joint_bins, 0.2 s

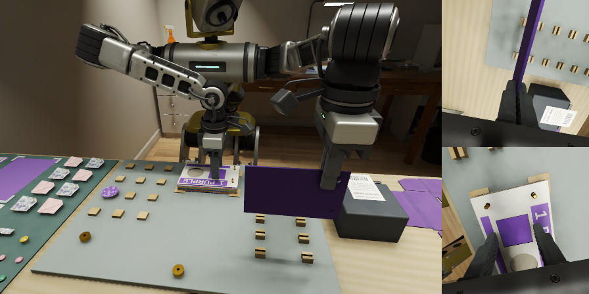R joints 109 0 -110 100 106 -68 1, 336 66 52, 0 0 -100, 100 4 0, 50. L joints 116 34 -114 59 -67 95 -67, 557 288 204, -1 0 -100, -100 -4 1, 2. Torso joints 327. Base. Camera 896 184 445, -85 -16 -49, -17 98 -2

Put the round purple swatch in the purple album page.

130 140 128 135 128 126 123 123 130 133 127 133 139 136 134 1 128 128 128 128
